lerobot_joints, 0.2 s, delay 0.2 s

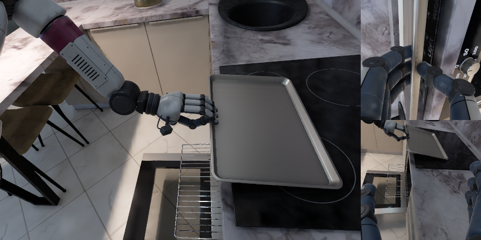R joints 153 62 59 131 -23 -18 22, 512 -45 1081, 20 93 -32, 96 -12 26, 126, tips 0 -75 145, 23 74 147, 0 74 147, -23 74 147. L joints 26 126 124 129 -61 38 -12, 533 524 890, 92 0 -39, -39 0 -92, 0, tips 0 3 140, 23 -12 148, 0 -12 148, -23 -12 148. Torso joints 96. Camera 538 130 1297, -15 69 -71, 99 8 -14
{"right_j1.pos": 153.2, "right_j2.pos": 61.6, "right_j3.pos": 59.4, "right_j4.pos": 131.3, "right_j5.pos": -23.1, "right_j6.pos": -18.0, "right_j7.pos": 22.3, "right_grip.pos": 100, "right_thumb_x.pos": 0.0, "right_thumb_y.pos": -75.3, "right_thumb_z.pos": 145.1, "right_index_x.pos": 23.0, "right_index_y.pos": 73.6, "right_index_z.pos": 146.7, "right_middle_x.pos": 0.0, "right_middle_y.pos": 73.6, "right_middle_z.pos": 146.7, "right_ring_x.pos": -23.0, "right_ring_y.pos": 73.6, "right_ring_z.pos": 146.7, "left_j1.pos": 25.9, "left_j2.pos": 125.8, "left_j3.pos": 123.7, "left_j4.pos": 128.8, "left_j5.pos": -60.9, "left_j6.pos": 37.9, "left_j7.pos": -12.4, "left_grip.pos": 0, "left_thumb_x.pos": 0.0, "left_thumb_y.pos": 3.0, "left_thumb_z.pos": 140.4, "left_index_x.pos": 23.0, "left_index_y.pos": -12.5, "left_index_z.pos": 147.6, "left_middle_x.pos": 0.0, "left_middle_y.pos": -12.5, "left_middle_z.pos": 147.7, "left_ring_x.pos": -23.0, "left_ring_y.pos": -12.5, "left_ring_z.pos": 147.7, "t1.pos": 96.0}

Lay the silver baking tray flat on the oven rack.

{"right_j1.pos": 153.5, "right_j2.pos": 61.8, "right_j3.pos": 59.3, "right_j4.pos": 131.5, "right_j5.pos": -23.1, "right_j6.pos": -18.0, "right_j7.pos": 22.4, "right_grip.pos": 100, "right_thumb_x.pos": 0.0, "right_thumb_y.pos": -75.3, "right_thumb_z.pos": 145.1, "right_index_x.pos": 23.0, "right_index_y.pos": 73.6, "right_index_z.pos": 146.8, "right_middle_x.pos": 0.0, "right_middle_y.pos": 73.6, "right_middle_z.pos": 146.8, "right_ring_x.pos": -23.0, "right_ring_y.pos": 73.6, "right_ring_z.pos": 146.8, "left_j1.pos": 32.7, "left_j2.pos": 126.4, "left_j3.pos": 116.5, "left_j4.pos": 131.3, "left_j5.pos": -67.6, "left_j6.pos": 49.3, "left_j7.pos": -10.3, "left_grip.pos": 0, "left_thumb_x.pos": 0.0, "left_thumb_y.pos": -14.2, "left_thumb_z.pos": 131.2, "left_index_x.pos": 23.0, "left_index_y.pos": 8.9, "left_index_z.pos": 136.3, "left_middle_x.pos": 0.0, "left_middle_y.pos": 9.1, "left_middle_z.pos": 136.4, "left_ring_x.pos": -23.0, "left_ring_y.pos": 9.1, "left_ring_z.pos": 136.3, "t1.pos": 95.5}
